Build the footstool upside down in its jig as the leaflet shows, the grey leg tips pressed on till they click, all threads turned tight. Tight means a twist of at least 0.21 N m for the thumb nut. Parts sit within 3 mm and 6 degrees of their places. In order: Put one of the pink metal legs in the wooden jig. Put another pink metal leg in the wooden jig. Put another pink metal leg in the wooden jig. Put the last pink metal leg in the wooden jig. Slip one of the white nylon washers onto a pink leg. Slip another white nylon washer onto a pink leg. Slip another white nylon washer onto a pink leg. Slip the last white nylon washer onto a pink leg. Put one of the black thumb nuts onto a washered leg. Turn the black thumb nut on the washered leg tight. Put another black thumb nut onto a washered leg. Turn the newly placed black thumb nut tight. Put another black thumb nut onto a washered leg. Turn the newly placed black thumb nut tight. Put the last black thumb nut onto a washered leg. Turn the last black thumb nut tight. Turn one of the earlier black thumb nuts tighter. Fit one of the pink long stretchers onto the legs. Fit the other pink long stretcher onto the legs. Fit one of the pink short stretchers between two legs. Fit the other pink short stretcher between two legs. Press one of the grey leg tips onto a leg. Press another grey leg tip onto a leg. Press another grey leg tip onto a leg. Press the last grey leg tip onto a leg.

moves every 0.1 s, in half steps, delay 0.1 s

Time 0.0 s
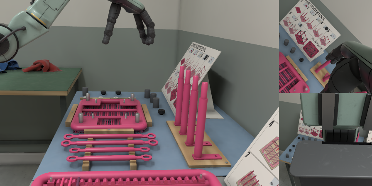C515 R488517475500600500592500540115t519487648i527625649m505626650r484626645e404518436

hold
B496500500
B485500500
B471500500
B460500501
B454500501
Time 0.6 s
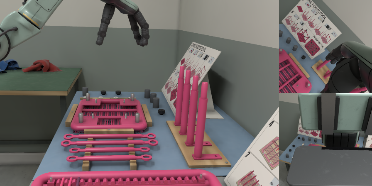C515 R481517472499600500592501540115t519487648i527625649m505626650r484626645e399518433

B454500500
B459500500
B470500500
B484500500
B496500504
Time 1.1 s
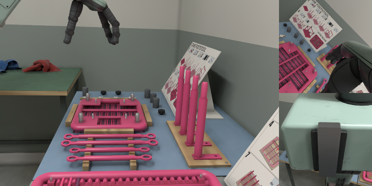C515 R460516463500600500592500540115t519487648i527625649m505626650r484626645e378519425

B500500513
B501500524
B500500535
R494496501 B500500545
R496498502 B500500553
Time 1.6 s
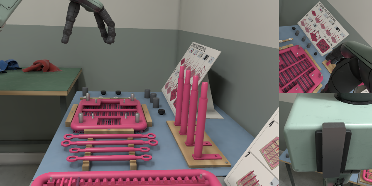C515 R455517475500600500588500548115t519487648i527625649m505626650r484626645e375518428

B500500558
B500500560
B500500560
R497500500 B500500557
B500500551
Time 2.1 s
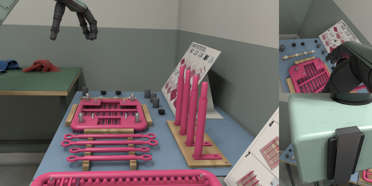C515 R436517502500600500575500566115t519487648i527625649m505626650r484626645e369518438

B500500544
B500500535
R503500498 B500500524
B500500511
R502498496
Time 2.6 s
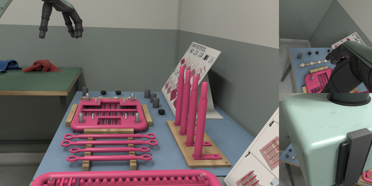C515 R421517516500600500566500575115t519487648i527625649m505626650r484626645e363518444

hold
hold
hold
hold
E496498
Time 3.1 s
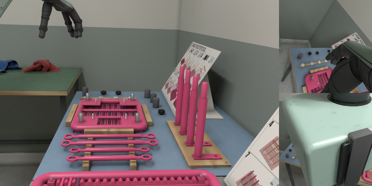C515 R421516516500600500566500575115t519487648i527625649m505626650r484626645e363518445

E476489
E446475
E420462
E412458
E426465
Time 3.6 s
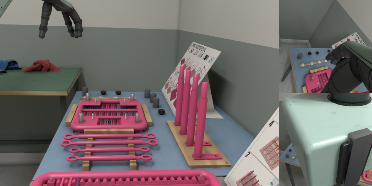C515 R421516516500600500566500575115t519487648i527625649m505626650r484626645e363518444

hold
hold
hold
hold
hold
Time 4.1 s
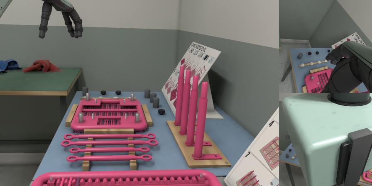C515 R421516516500600500566500575115t519487648i527625649m505626650r484626645e363518444

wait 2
B500500501
B500500505
B500500511
B500500517
B500500523
B500500529
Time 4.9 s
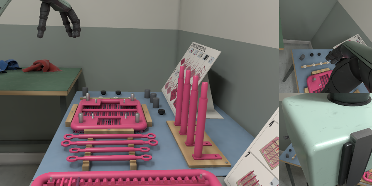C515 R418516518500600500563500577115t519487648i527625649m505626650r484626645e361518446

R499500502 B500500535
B500500540
B500500545
B500500549
R497500500 B500500553
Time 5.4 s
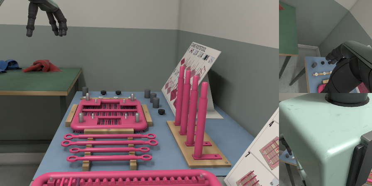C515 R401517531500600500552500585115t519487648i527625649m505626650r484626645e355518450

B500500557
B500500561
B500500563
B500500565
B500500567
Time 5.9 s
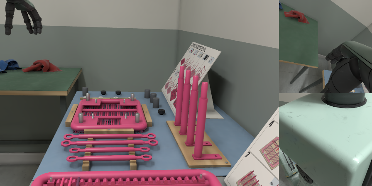C515 R370517544500600500532500595115t519487648i527625649m505626650r484626645e344518456

B500500568
B500500569
B500500568
B500500568
B500500567
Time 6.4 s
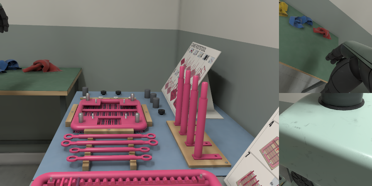C515 R332517551500600500506500600115t519487648i527625649m505626650r484626645e329518459

B500500565
B500500562
B500500560
B500500557
B500500553
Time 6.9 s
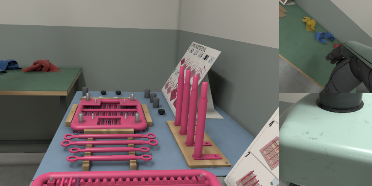C515 R296517549500600500482500598115t519487648i527625649m505626650r484626645e315518459

B500500548
B500500544
B500500539
R502500500 B500500533
B500500528
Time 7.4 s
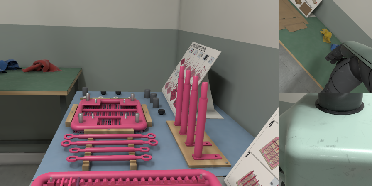C515 R270517541500600500464500593115t519487648i527625649m505626650r484626645e305518456

B500500523
B500500516
R502498502 B500500510
hold
R502500500 B503500497
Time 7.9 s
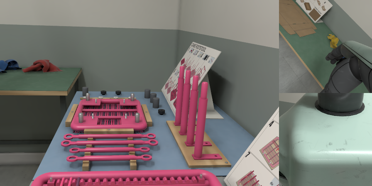C515 R259516537500600500457500590115t519487648i527625649m505626650r484626645e301518454

B507500490
B513500483
B518500477
R500502504 B524499471
B528499464
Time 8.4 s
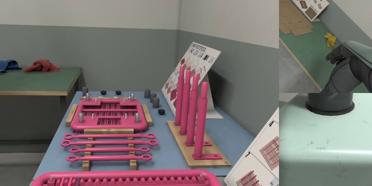C515 R263516544500600500461500592115t519487648i527625649m505626650r484626645e302518460

B533499460
R502500502 B537499455
B541498450
B544498445
B547497442
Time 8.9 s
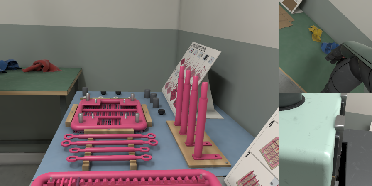C515 R281516570500600500477500597115t519487648i527625649m505626650r484626645e305518481

B550497439
B552497437
B554497435
B555496433
R503500501 B555496433
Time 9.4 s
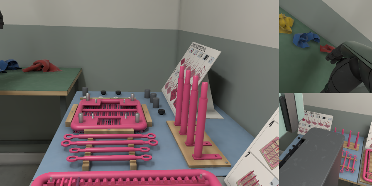C515 R312516602500600500500500600115t519487648i527625649m505626650r484626645e315518510

B555496434
B554496435
B554496436
B552497438
B550497440
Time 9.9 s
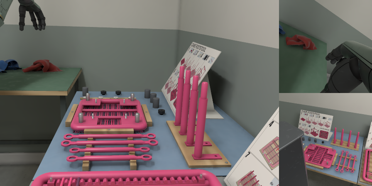C515 R355516627500600500526500597115t519487648i527625649m505626650r484626645e334518537

B547497442
B544497446
B541498451
B537498456
B533498460
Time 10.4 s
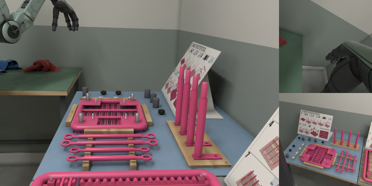C515 R395516639500600500546500589115t519487648i527625649m505626650r484626645e354518556

R497500497 B528498466
B524499473
B518499479
R497498500 B513499484
B508499489
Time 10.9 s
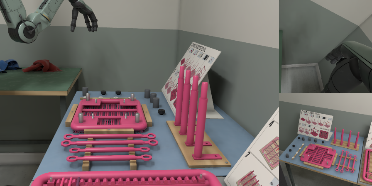C515 R418517642500600500557500582115t519487648i527625649m505626650r484626645e368518565

hold
R498498499 B500499494
B500499488
B500499481
B500499476
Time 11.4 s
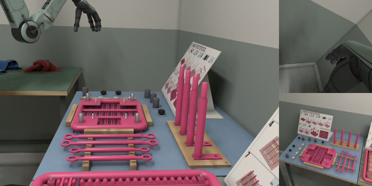C515 R423516642500600500559500580115t519487648i527625649m505626650r484626645e370518566

B500499470
R501500498 B500499465
B499499460
B499499455
B500499450
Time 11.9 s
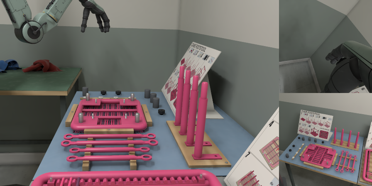C515 R437517630500600500568500573115t519487648i527625649m505626650r484626645e375518562

B500499447
B500499444
B499499440
B499499437
R501498498 B499499434
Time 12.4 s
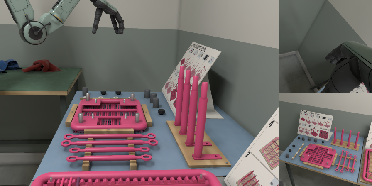C515 R457517607500600500582500557115t519487648i527625649m505626650r484626645e383518552

B500499432
B500499432
R500502500 B499499432
B499499433
B499499432
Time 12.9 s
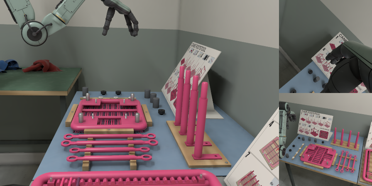C515 R476517573500600500594500534115t519487648i527625649m505626650r484626645e389518539

B499499434
B499499436
B499499439
B499499442
B499499445
